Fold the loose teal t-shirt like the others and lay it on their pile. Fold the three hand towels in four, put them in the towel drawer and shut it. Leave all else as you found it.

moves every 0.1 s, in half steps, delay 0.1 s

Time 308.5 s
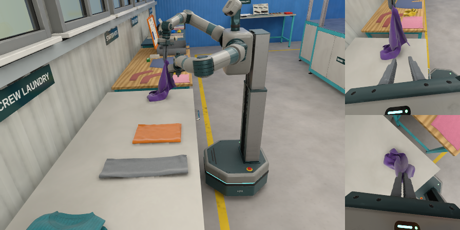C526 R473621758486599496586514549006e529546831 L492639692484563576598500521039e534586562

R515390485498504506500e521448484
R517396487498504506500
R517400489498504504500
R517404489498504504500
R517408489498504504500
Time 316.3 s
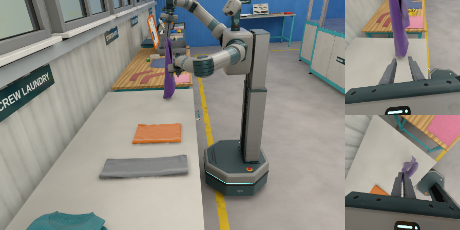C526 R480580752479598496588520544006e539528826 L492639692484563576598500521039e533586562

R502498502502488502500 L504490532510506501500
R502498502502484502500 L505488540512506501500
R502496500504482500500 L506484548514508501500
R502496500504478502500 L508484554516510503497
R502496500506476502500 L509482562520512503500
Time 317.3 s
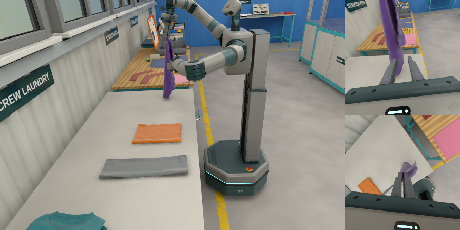C526 R479579752479598496570518569006e537530827 L494633714494543590600499507036e522595572

R502496500504478502500 L508482558518510503500
R502496500504480502500 L508486550516508503500
R502496500504484500500 L507486542514506501500
R504498500502486500500 L506488534512506501500
R504498500502490500500 L504492522
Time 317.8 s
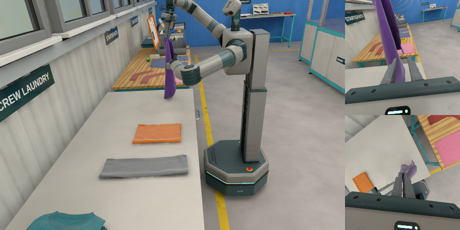C526 R479579753479598496560516578005e536531827 L494630724499533594600499501033e517603578

hold
hold
hold
L504498502
hold
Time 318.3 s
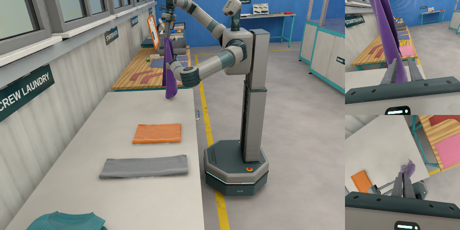C526 R479579752479598496558516580005e536531827 L494630725500531595600500500033e517605579

hold
hold
hold
hold
hold
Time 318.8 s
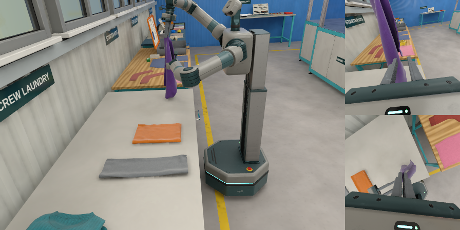C526 R479579752479598496558516580005e536531827 L494630725500531595600500500033e517605579

hold
hold
hold
hold
hold
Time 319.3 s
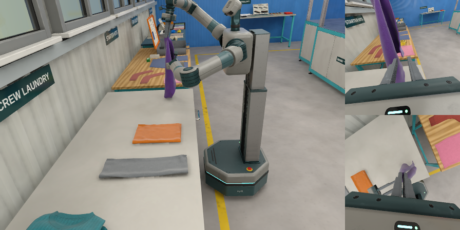C526 R479579752479598496558516580005e536531827 L494630725500531595600500500033e517605579

hold
hold
hold
hold
hold
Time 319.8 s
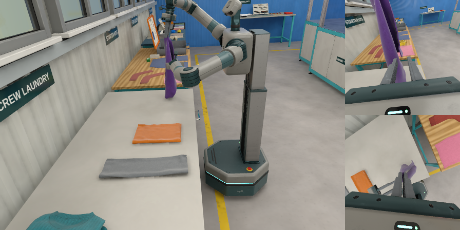C526 R479579752479598496558516580005e536531827 L494630725500531595600500500033e517605579

hold
hold
hold
hold
hold
hold
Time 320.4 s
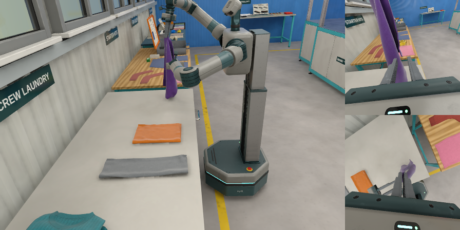C526 R479579752479598496558516580005e536531827 L494630725500531595600500500033e517605579

hold
hold
hold
hold
hold
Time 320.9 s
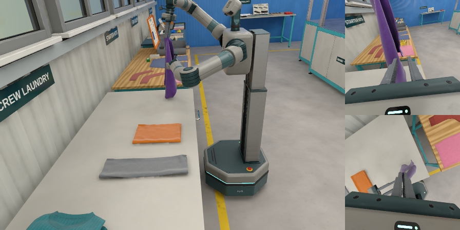C526 R479579752479598496558516580005e536531827 L494630725500531595600500500033e517605579

hold
hold
hold
hold
hold
hold
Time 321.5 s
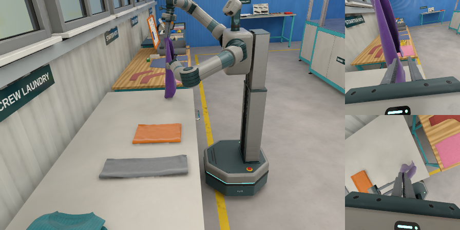C526 R479579752479598496558516580005e536531827 L494630725500531595600500500033e517605579

hold
hold
hold
hold
hold
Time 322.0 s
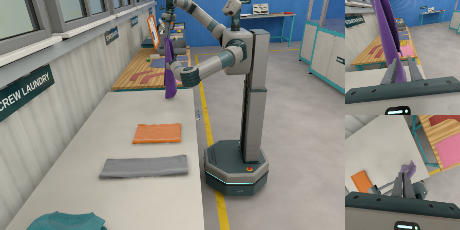C526 R479579752479598496558516580005e536531827 L494630725500531595600500500033e517605579

hold
hold
hold
hold
hold
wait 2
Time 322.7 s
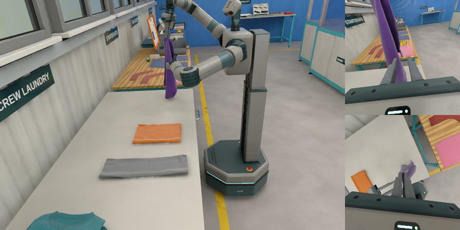C526 R479579752479598496558516580005e536531827 L494630725500531595600500500033e517605579

hold
hold
hold
hold
L503500510
L503504518
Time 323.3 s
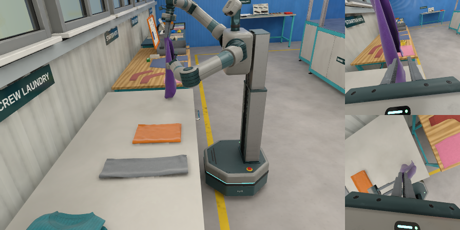C526 R479579752479598496558516580005e536531827 L494630725500531595600500500033e517605579

L504506530e478490524
L505510536e472488534
L503510546e467484539
L504514552e461480549
L504514558
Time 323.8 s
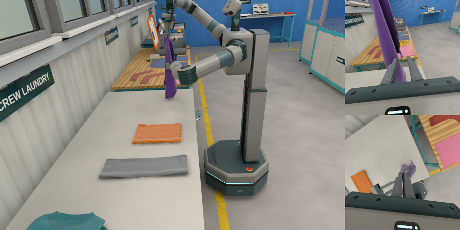C526 R479579753479598496558516580005e536531827 L495632731500531595600499500033e511602586

L505514562e458482559
L505514562e462500561
L506514560e470522554
L504514554e476532550
L503512546
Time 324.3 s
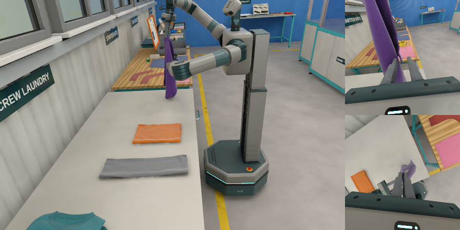C526 R479579753479598496558516580005e536531827 L495635744501531595600500500033e504602597

R502498500 L505508538
L504506532
L503502520
hold
hold
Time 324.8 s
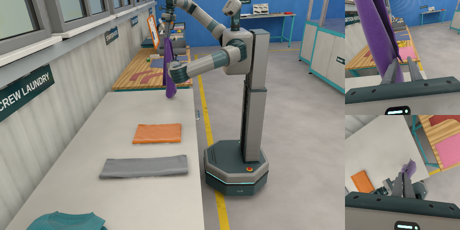C526 R479579753479598496558516580005e536531827 L495637750500531595600500500033e502607602

L504498502
hold
hold
hold
hold
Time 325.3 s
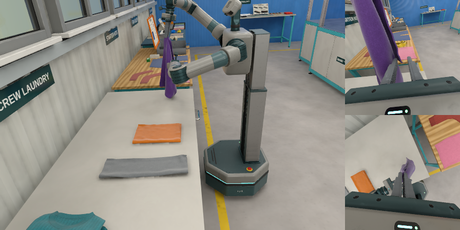C526 R479579753479598496558516580005e536531827 L495637751500531595600500500033e502608603

hold
hold
hold
hold
hold
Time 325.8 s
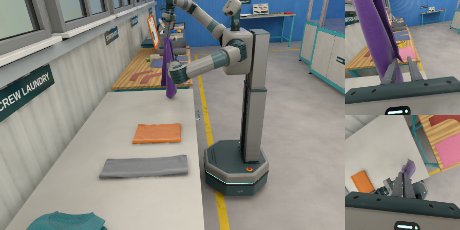C526 R479579753479598496558516580005e536531827 L495637751500531595600500500033e502608603

hold
hold
hold
hold
hold
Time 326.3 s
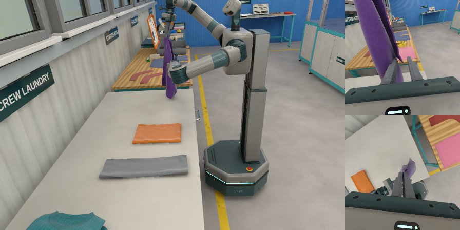C526 R479579753479598496558516580005e536531827 L495637751500531595600500500033e502608603

hold
hold
hold
hold
hold
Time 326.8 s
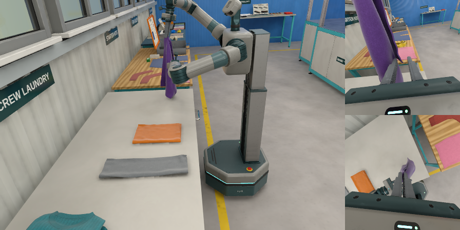C526 R479579753479598496558516580005e536531827 L495637751500531595600500500033e502608602

hold
hold
hold
hold
hold
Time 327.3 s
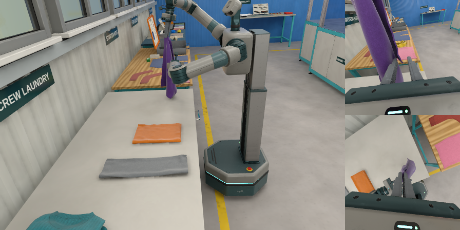C526 R479579753479598496558516580005e536531827 L495637751500531595600500500033e502608602

hold
hold
hold
hold
hold
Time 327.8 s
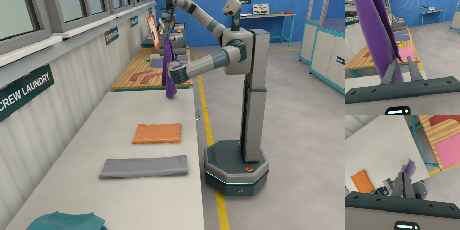C526 R479579753479598496558516580005e536531827 L495637751500531595600500500033e502608603

hold
hold
hold
hold
hold
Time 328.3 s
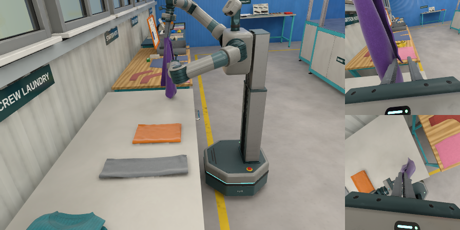C526 R479579753479598496558516580005e536531827 L495637751500531595600500500033e502608603

hold
hold
hold
hold
hold
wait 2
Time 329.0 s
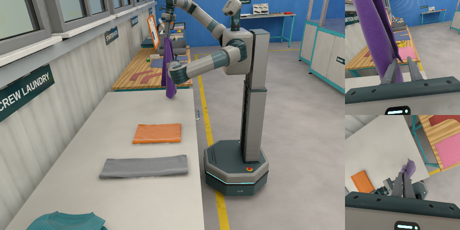C526 R479579753479598496558516580005e536531827 L495637751500531595600500500033e502608603

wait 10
L506500500500496500500
L504500500500490500500
L506500502500484500500
L500498500500478502500
L498498502500474502500
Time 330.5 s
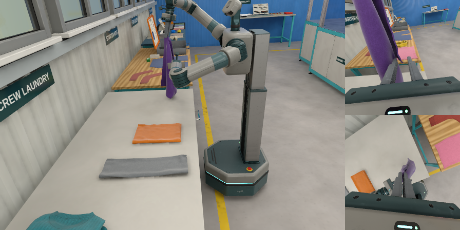C526 R479579753479598496558516580005e536531827 L495637751495531595600500505033e505619603

L494498500500468502500
L494498502502466500500
L494498502502466500500
L496498500502468500500
L496496500502470502500
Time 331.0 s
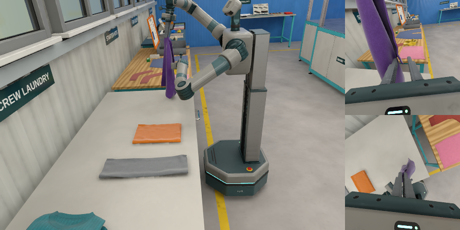C526 R479579753479598496558516580005e536531827 L494638751476531592597500526033e511639608

L498498500502474502500
L498498500500480502500
L500498500500486500500
hold
hold
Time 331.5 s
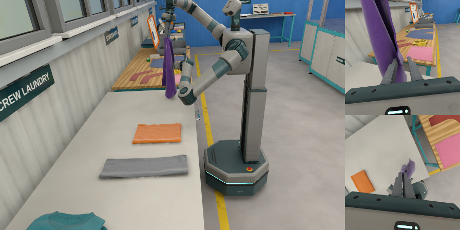C526 R479579753479598496558516580005e536531827 L494637752462531587592500540033e513648614

hold
hold
hold
hold
L502496498
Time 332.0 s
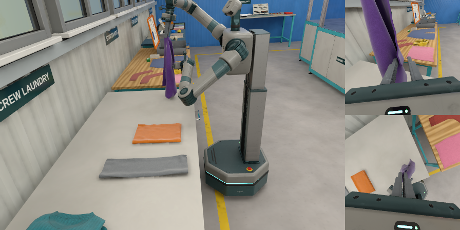C526 R479579753479598496558516580005e536531827 L493638752461531587591500541033e514648615

hold
hold
hold
hold
hold
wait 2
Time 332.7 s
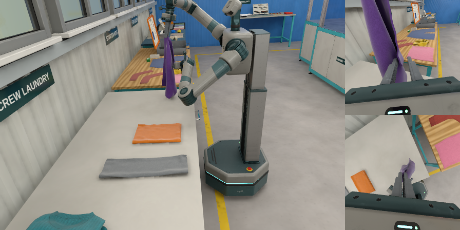C526 R479579753479598496558516580005e536531827 L493637751461531587591500541033e513648615

hold
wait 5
L502500500500500500496
L502500500500500500490
L500500502
L498500504500500502492
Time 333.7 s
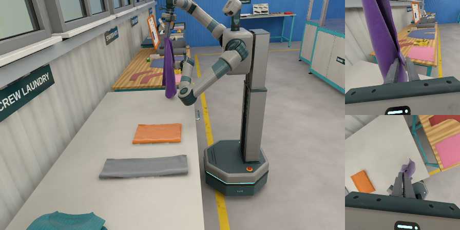C526 R479579753479598496558516580005e536531827 L493638752461531587591500541023e513648615

L498500506
L496500506500500500493
L496500506
L496500504500500500495
L498500504
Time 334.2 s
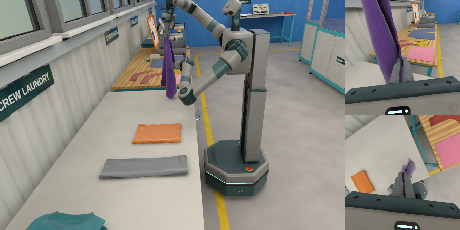C526 R479579753479598496558516580005e536531827 L492638753461531587591500541003e513648616

L498500502
hold
hold
hold
hold
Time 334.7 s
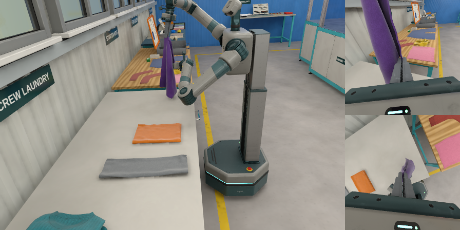C526 R479579753479598496558516580005e536531827 L492638753461531587591501541003e513648616

hold
hold
hold
hold
hold
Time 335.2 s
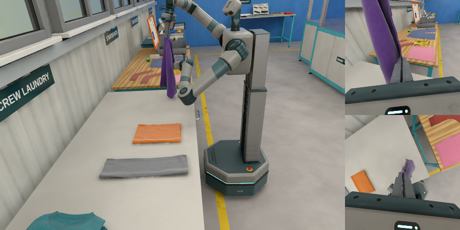C526 R479579753479598496558516580005e536531827 L492638753461531587591501541003e513648616

hold
hold
hold
hold
hold
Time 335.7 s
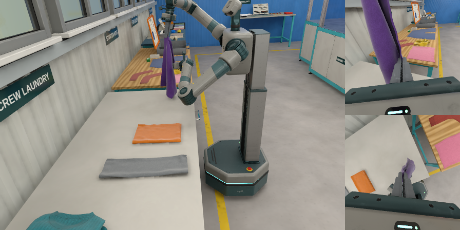C526 R479579753479598496558516580005e536531827 L492638753461531587591501541003e513648616

hold
hold
hold
hold
hold
